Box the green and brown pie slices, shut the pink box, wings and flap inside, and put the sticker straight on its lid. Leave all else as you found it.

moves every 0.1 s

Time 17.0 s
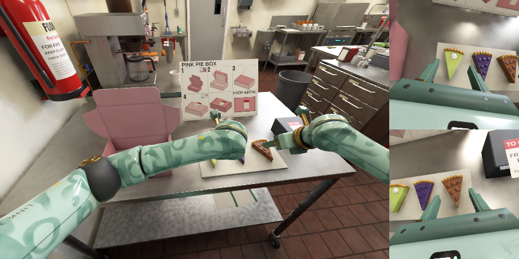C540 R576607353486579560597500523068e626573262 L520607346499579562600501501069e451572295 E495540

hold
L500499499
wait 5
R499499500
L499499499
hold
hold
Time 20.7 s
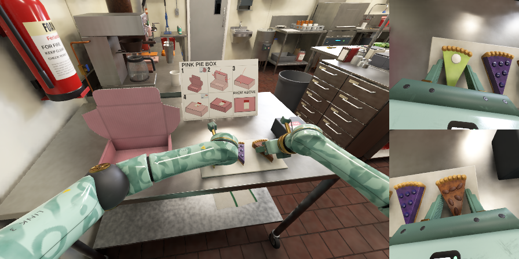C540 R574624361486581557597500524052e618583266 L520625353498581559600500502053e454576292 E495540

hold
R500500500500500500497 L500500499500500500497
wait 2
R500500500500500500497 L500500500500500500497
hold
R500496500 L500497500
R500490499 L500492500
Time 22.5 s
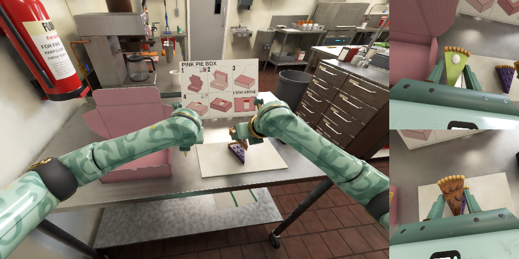C540 R541603358489581557598500520046e602583285 L491605351497581559600499506047e426572293 E495540

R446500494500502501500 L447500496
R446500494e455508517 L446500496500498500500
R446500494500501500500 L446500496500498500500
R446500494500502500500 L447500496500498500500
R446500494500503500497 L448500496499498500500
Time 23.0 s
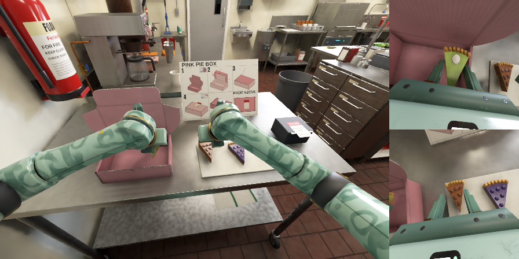C540 R512603356490581558599500516044e578586294 L462605350495581559600499509047e402572284 E495540

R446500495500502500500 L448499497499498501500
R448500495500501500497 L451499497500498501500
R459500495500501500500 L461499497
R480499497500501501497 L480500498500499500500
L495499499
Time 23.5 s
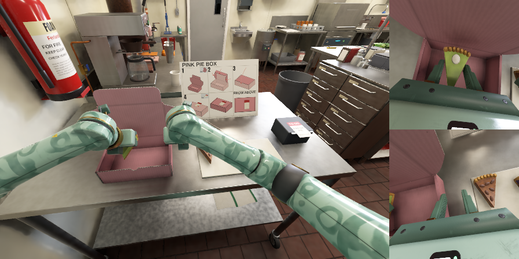C540 R489603354493581558599500513036e558584298 L441605348493581558599500512047e388569273 E495540

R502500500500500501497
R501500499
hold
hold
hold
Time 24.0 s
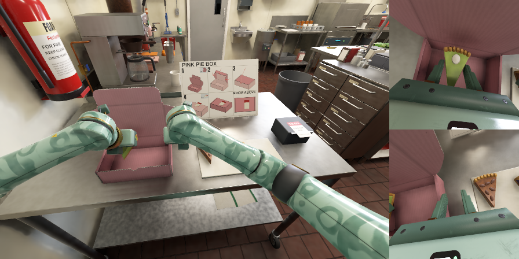C540 R489603354492581558599500513033e558584298 L440605348493581558599500512047e387569273 E495540

R513502498501500500535 L493505502500499500500
R526505497501499500500 L485512505500497500500
R538508497501498500500 L488523505
R545509497502498500500 L496532504
R545507496502498500500 L500534504
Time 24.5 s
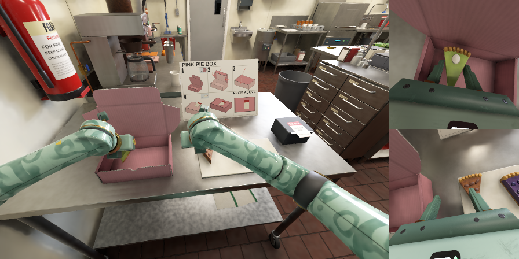C540 R504606352491580560599500515068e573587294 L436615351491581558599500515047e387573271 E495540

R538504496 L500531503
R524502498501499500500 L500526501
R512501499 L500519499
L500510499
hold
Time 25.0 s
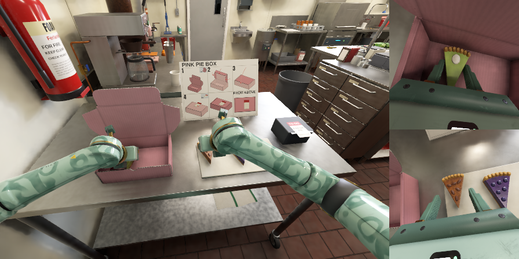C540 R516608351489579561599500517068e585588290 L436627351491581558599500515047e388578269 E495540

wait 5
L501499499
hold
hold
hold
R500506503499500500497 L500500500500500500518
R500514508 L500498499
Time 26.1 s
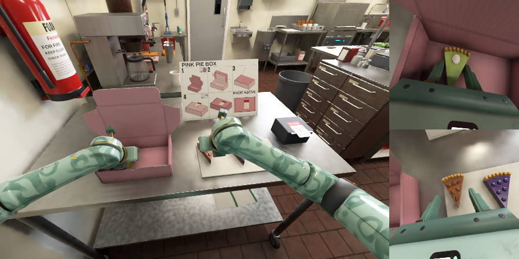C540 R516609352489579560599500517065e585588291 L436627351491581558599500515048e389578270 E495540

R499522512499500500500 L501488497
R497525513499500500500 L501475494
R497524512499500500500 L501464491
R499521510499500500500 L499457490501501500500
R500514507 L491456491500504500500
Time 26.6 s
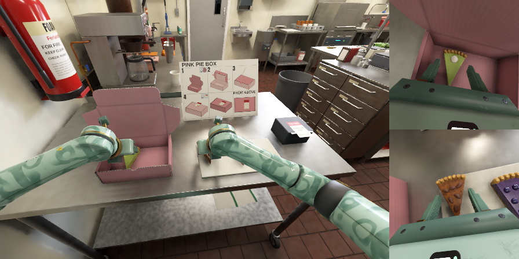C540 R515620358490580558599500517065e582590290 L436615348492581558599500515065e385572270 E495540

R499507504500500500500 L481460494499508501500
R499503501 L471470497499512501500
L464479500499515501500
L461484501499517500500
L461486502499517500500
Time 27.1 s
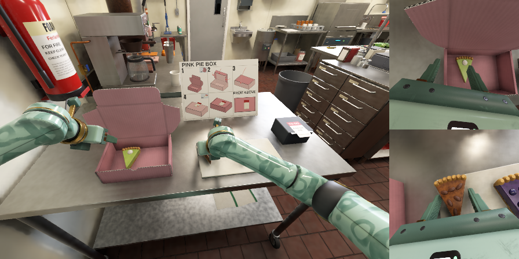C540 R515623360490581558599500517065e582590290 L421598347505582558600500491065e374561259 E495540

L461487502499516501500
L463487503500516501500
L471490508500515500500
L481493512500513500500
L490496511500508501500
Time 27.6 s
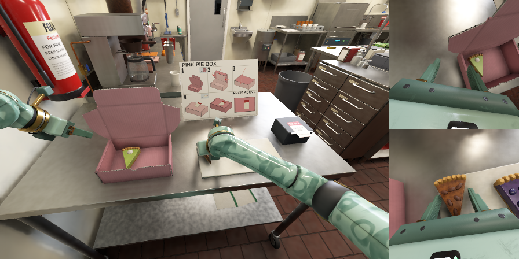C540 R515623360490581558599500517065e582590290 L404593351522582553593499463065e370557254 E495540

L497499507500504501500
hold
hold
hold
R500499500500500500497
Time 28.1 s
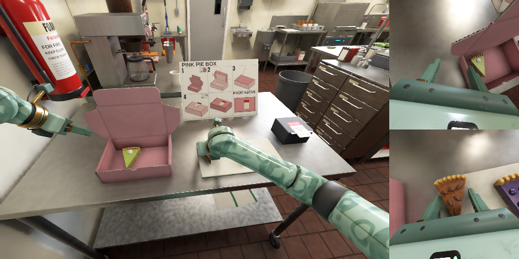C540 R515623360490581558599500517064e582590290 L403592353523582553592500460065e371557255 E495540

hold
R500499500500500500497
hold
R500500499500500500497 L500499500
hold
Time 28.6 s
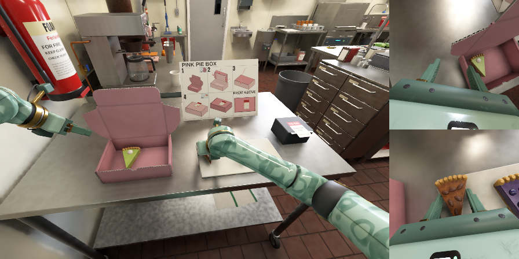C540 R514623360490581558599500517056e581590290 L403592353523582553592500460065e371557255 E495540

R501500499500500500497
hold
hold
R500500500500500500497
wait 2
R500500500500500500497
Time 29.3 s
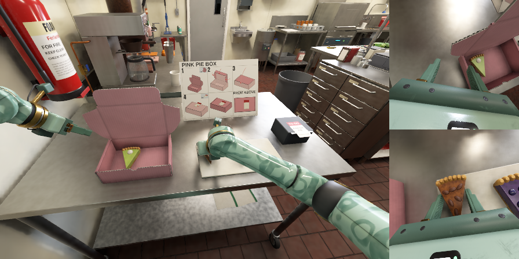C540 R515623360490581558599500517052e582590290 L403592353523582553592500460065e371557255 E495540

hold
hold
R500493500500500500497
R500484499
R499469499
R495458499
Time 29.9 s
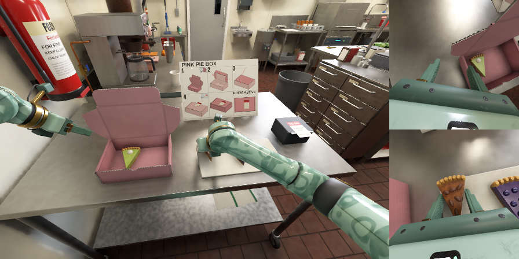C540 R514617359490581558599500517050e582588292 L403592353523582553592500460065e371557255 E495540

R481459497499500500497
R466467495e466491514
R453482493500501500500
R447494492
R445499492500501500500
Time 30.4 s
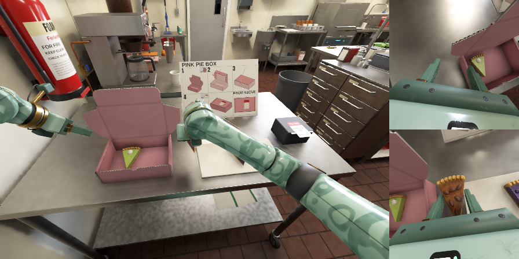C540 R495603357490581558599500516048e564583298 L403592353523582553592500460065e371557255 E495540

R445499492500501500497
R444500491500501500500
R445499491501501500500
R450499492501501500500
R458499493
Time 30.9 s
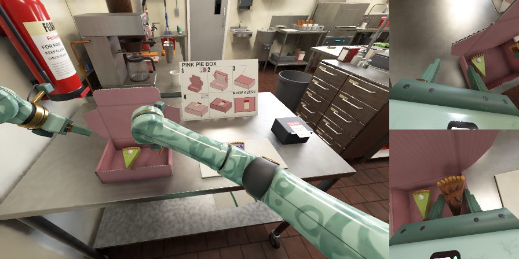C540 R466603353493581558599499513047e537577298 L403592353523582553592500460065e371557255 E495540

R473499495
R487499498500500501500
R496499499
hold
hold
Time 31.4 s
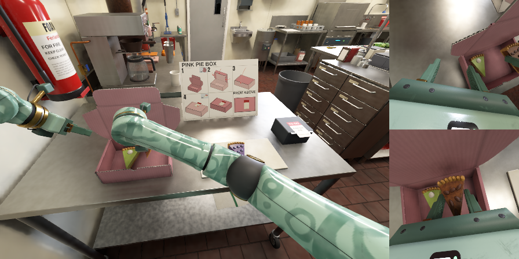C540 R458603352492581558599500513047e530574296 L403592353523582553592500460065e371557255 E495540

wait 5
R501500500
hold
hold
hold
R500507501
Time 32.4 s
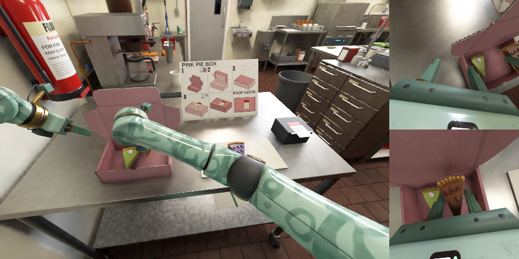C540 R459604352492581558599500513047e530574296 L403592353523582553592500460065e371557255 E495540

R500517503
R499526505
R499531506
R499531505501499500500
R500528504
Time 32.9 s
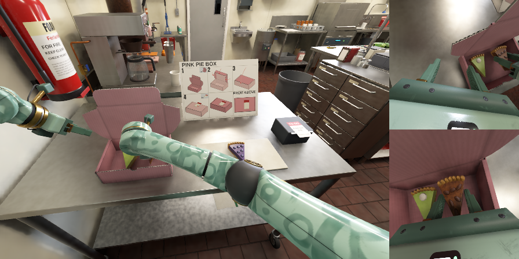C540 R458616355492581558599500513047e529577294 L403592353523582553592500460065e371557255 E495540

R500523502
R500517500
R501508499
R501502499
hold
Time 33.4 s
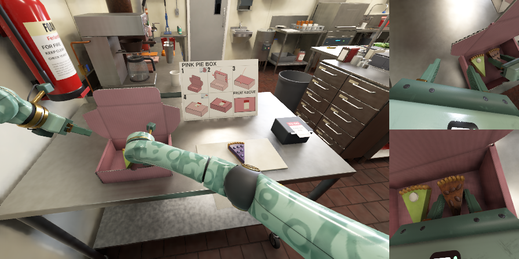C540 R458625356492580559599500514047e529578293 L403592353523582553592500460065e371557255 E495540

hold
R501502499499500500517
hold
hold
hold
R502494499
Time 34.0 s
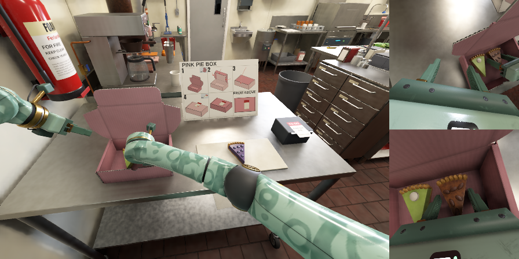C540 R458625356492581558599500514064e529579293 L403592353523582553592500460065e371557255 E495540

R502483497
R501469494
R502459492
R507456493500498500500
R515457497500494500500
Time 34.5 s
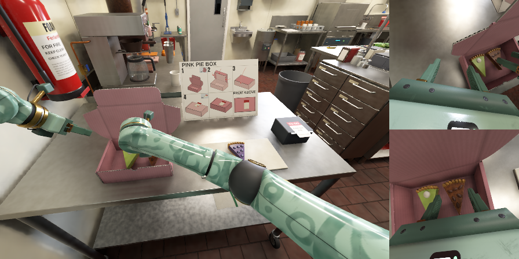C540 R460609353491581558599500515064e532577296 L403592353523582553592500460065e371557255 E495540

R524464504500490500500
R532474510500486499500
R537482513500484499500
R538485514499483500500
R537486514499483500500
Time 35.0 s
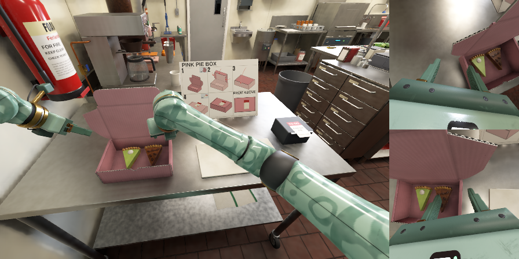C540 R476596357477581553592500540064e552576302 L403592353523582553592500460065e371557255 E495540

R536486514500483500500
R530488515500485500500
R521491518500487500500
R511495516500490500500
R504498510500494500500
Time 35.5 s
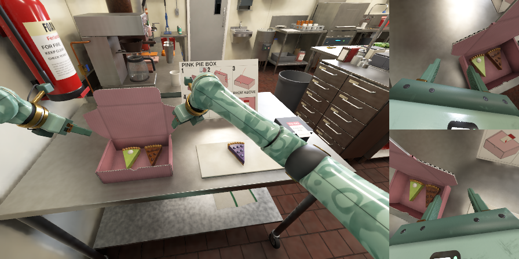C540 R489591366464582545578500562064e565573304 L403592353523582553592500460065e371557255 E495540

R501499505500497500500
hold
hold
hold
R495500504500501500476 L505499509500500500476
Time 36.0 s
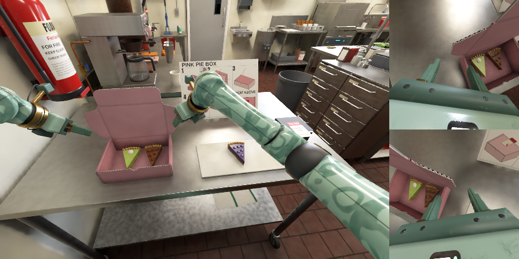C540 R490591367463582544577500564059e565572304 L403592354523582553592500460065e371557255 E495540

R490500508 L510499518
R488500510500500500500 L510499519
R488500510 L509499515
R488498508 L509498511
R488498505501501500500 L509499508500499500500
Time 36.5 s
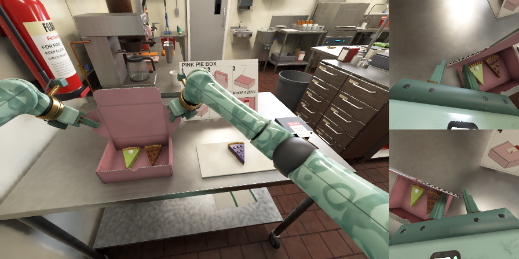C540 R483590373463582544577500564040e558569305 L408592362523582552592500460041e376559264 E495540

R492500501500506500500 L507499504501494500500
R496500498500511500500 L505499499501488500500
R499500495500515500500 L504499496501485499500
R499500493500518501500 L504499495500483499500
R498500493500518501500 L504500494500482499500
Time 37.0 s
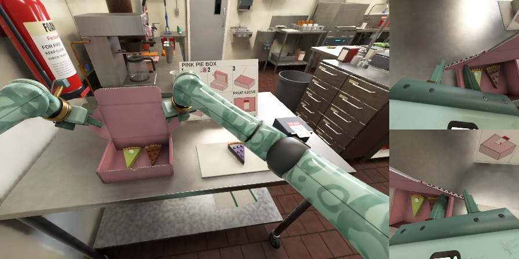C540 R482590371476582552590500543041e554569305 L409592361508582557599500485042e376559265 E495540

R498500493499518500500 L505499494500482499500
R498501493499518500500 L505499495500482499500
R497501493500518501500 L505500495500483499500
R495501491499515501500 L508500493500486500500
R493501489499510501500 L511500491500490500500
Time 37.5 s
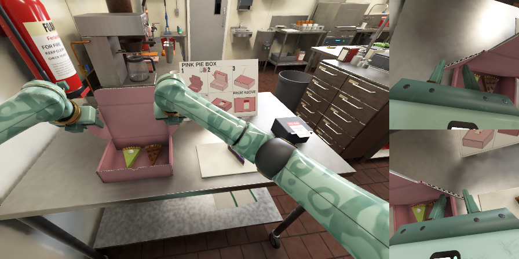C540 R481590368493582557599499513041e547568304 L411592358491582557599501515042e378558267 E495540

R490501486499505501500 L514500490500495499500
R487501485 L517500490
R484501486 L519501492
R483501488500500501500 L521501494500501500500
R489500492500502500500 L520500496500507500500
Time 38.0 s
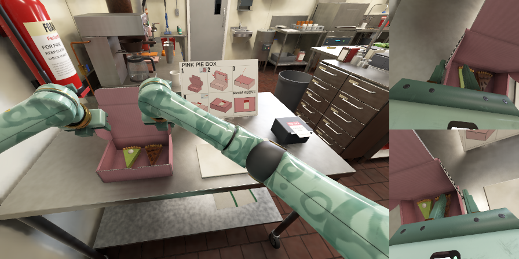C540 R474590361495582557600500510040e541569303 L421592354490582557599500517041e379559269 E495540

R496499496500503500500 L519498498500512500500
R499498498500502501500 L512498498500509500500
L506498498500504500500
hold
hold
R500499499500500500460
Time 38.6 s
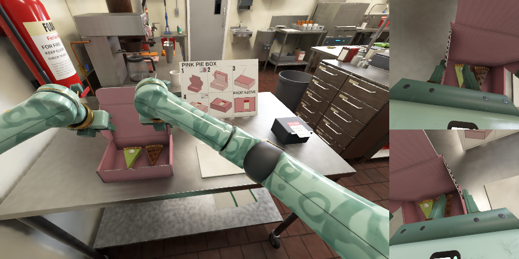C540 R474590361496582557600500507040e539569302 L424592353496582558600500506041e379559269 E495540

hold
hold
hold
R499500498
R499502496504500502500 L501502496504500500500
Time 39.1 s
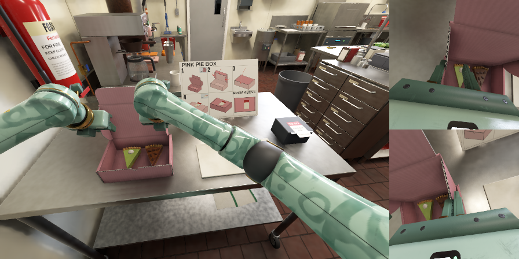C540 R474590360497582558600499507002e539569302 L424592353496582558600500506041e379559269 E495540

R500504492509500502500 L501504493510500501500
R501506489513500503500 L502507490514500502500
R501507488515500503500 L502508489516500502500
R501509488517500503500 L502509488517500502500
R501510489518500503500 L502510488518501503500
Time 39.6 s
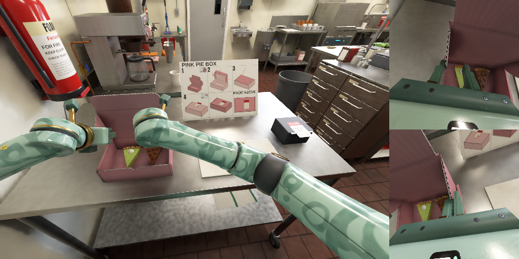C540 R474593356495564577600500507002e546578300 L425595349493564576600502507041e375565259 E495540

R501511489518500503500 L503512489519501503500
R501512489517500503500 L503512490519500502500
R501513490518499504500 L502512492518500502500
R501513491517499503500 L502513493518500502500
R501514492516499502500 L502514493518500502500
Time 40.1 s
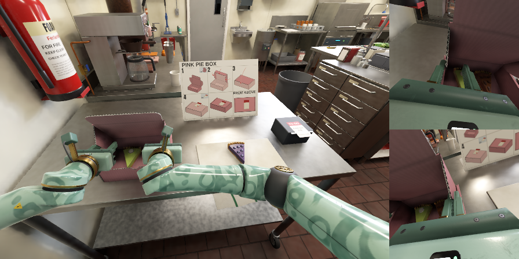C540 R475599351492533594600502507002e552586296 L426602344491535593600504508041e374574249 E495540

R501514493516498502500 L501514494518501503500
R502515494517496499500 L501514496517501503500
R503514495515495498500 L501513497516500502500
R503510497510496498500 L501509498512500501500
R501506498505498499500 L501505498506500501500
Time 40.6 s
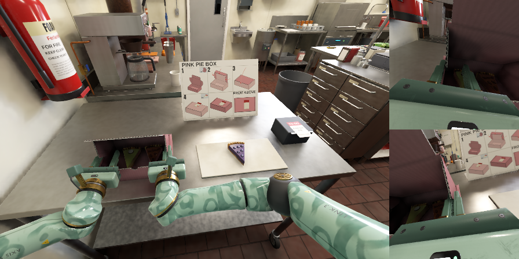C540 R476606348487504599599498514002e555589294 L426609341491506599599505509041e377583244 E495540

L501502499502500501500
hold
hold
L500499490498498496505
L500497479497496492500
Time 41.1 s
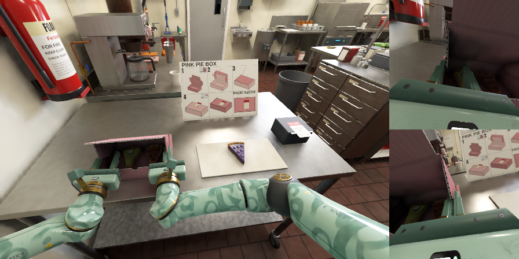C540 R476606348486502599599498514002e555589294 L426609339489505599599504510043e378584243 E495540

L497495472495493489500
L491494471494491486500
L481492480494491485500e489488488
L472490490494491485500
L469488496493490485500
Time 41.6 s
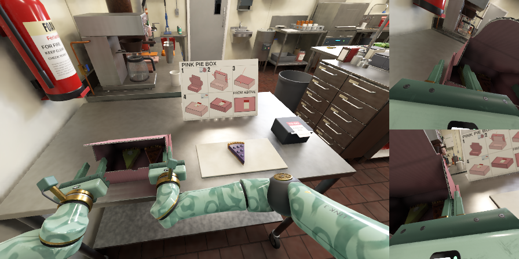C540 R476606348485502599599498515002e555589294 L419605328478519596595481526046e373579236 E495540

L472486498493490485500
L479481500494490485500
L482474504495488486500
L485470507495487486500
L485467508495486486500
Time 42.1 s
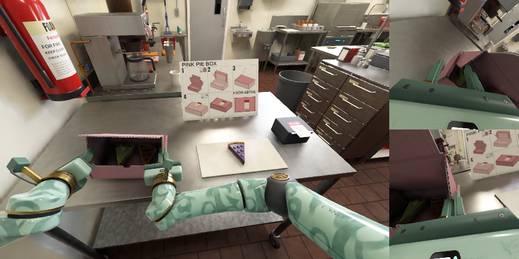C540 R472605346482504598598500518004e553589294 L414597329474540588582460542051e370574237 E495540

L484465508496484486505
L482463508497482487500e508501525
L480462508498481487500
R501500500500500500500 L500501499501501501500
hold
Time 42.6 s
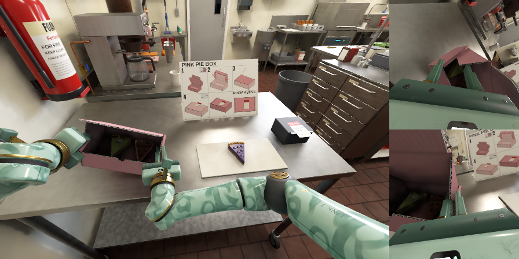C540 R470604345479502598598502521007e553588294 L416589331477556579570453554047e372574245 E495540

hold
hold
hold
hold
hold
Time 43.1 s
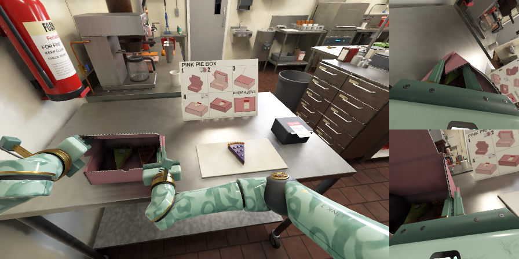C540 R471604345481502598598502519002e553588294 L416590331476554581572454552046e372574244 E495540

hold
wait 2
R503501502500501498500 L502502501
R506503505 L503504503
R507504506500502498500 L505505504
R507505507499502498500 L505506504
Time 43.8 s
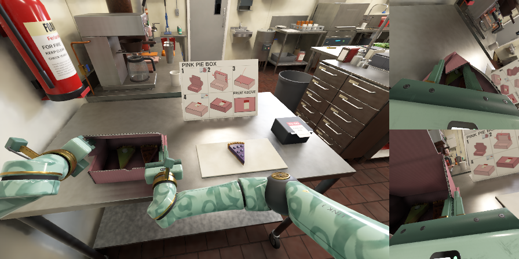C540 R473604347482501598598500518002e553588295 L417592332476553581572453552046e373576245 E495540

R507506507499502497500 L504506504
R507507507498502497500 L505506504
R507507507 L505506505
R507508507496503498500 L504506504
R505507505 L503503499
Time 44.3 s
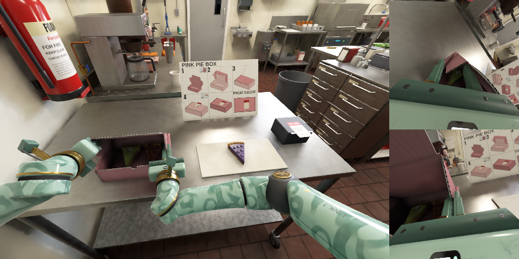C540 R475605350485501599599497515002e554588295 L419596334476553581572453552046e376579247 E495540

L502500493
R502505502497501499500 L502498490
L502498491
L501499495
hold
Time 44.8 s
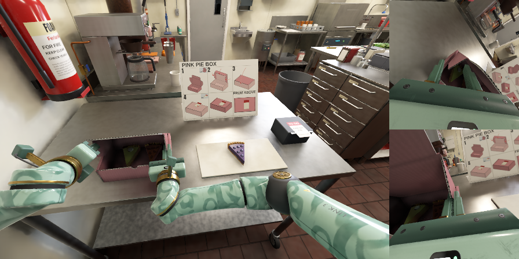C540 R475606350485501599599497515002e554588295 L420595330476553581572453552046e375579245 E495540

L501500500
hold
L499500500
L494504496
L487506492499499499500
L475503492499497497500
L466497496498496495500
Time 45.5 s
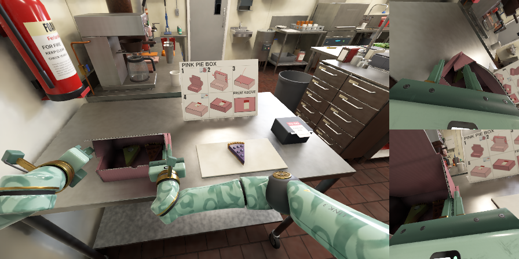C540 R475606350485501599599497515002e554588295 L414596327475554580569452554046e370573239 E495540

L474484502496493491500
L488472507494490487500
L498466510494489486500
L500465511494489487500
L502467511494489486500
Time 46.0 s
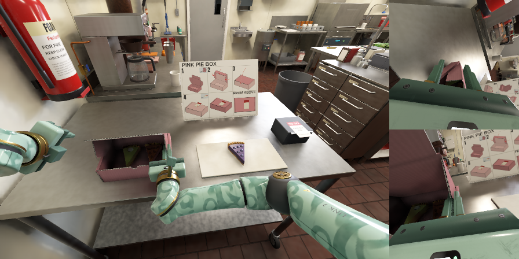C540 R475606350485501599599496515002e554588295 L406582331475567570547445569046e370567245 E495540

L507470511494490486500
L518479511494490486500
L529488511494489486500
L539495512494489486500
L545500512495489486500
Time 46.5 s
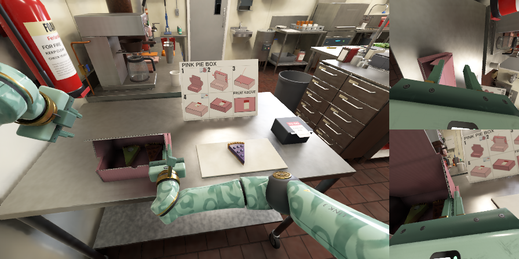C540 R475606350485501599599496515002e554588295 L418573336481580557517445582046e378562266 E495540

L547503511495490486500
L546503511495490486500
L542502510495490487500
L536501508496492489500
L524501505497495493500
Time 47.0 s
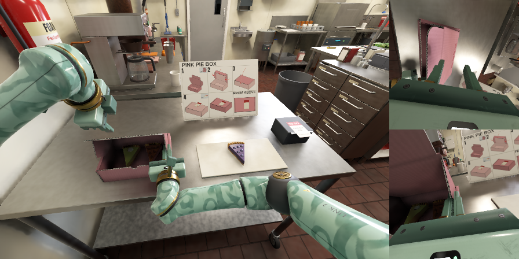C540 R475606350485501599599497515002e554588295 L441574342490588547489453587046e391556282 E495540

L512501503498498496500
L504500502
hold
hold
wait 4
L500501501
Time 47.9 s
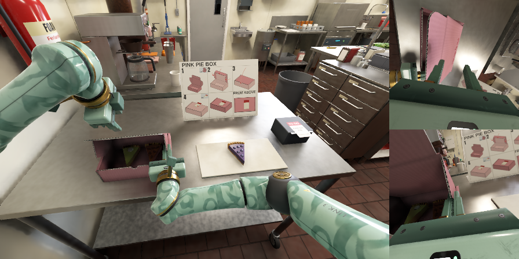C540 R475606350485501599599497515002e554588295 L444574342492589545486455588046e393555284 E495540

hold
L501500501
hold
hold
L501505493
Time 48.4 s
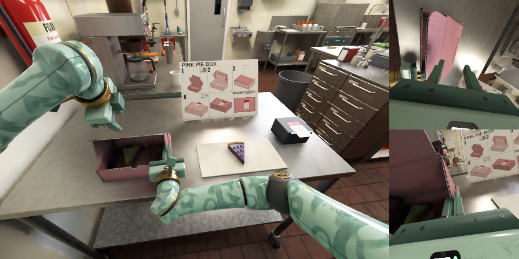C540 R475606350485501599599497515002e554588295 L444574343492589545486455588046e393556284 E495540

L503511485e495508494
L503515485
L502517490
L501519495
L500521500
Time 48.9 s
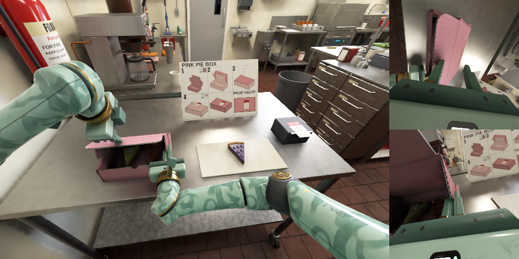C540 R475607350485501599599496515002e554588295 L445581336493589545485454588046e391560281 E495540

L499521504500500500500
L498519506
L498516508
L498513510
L498511510
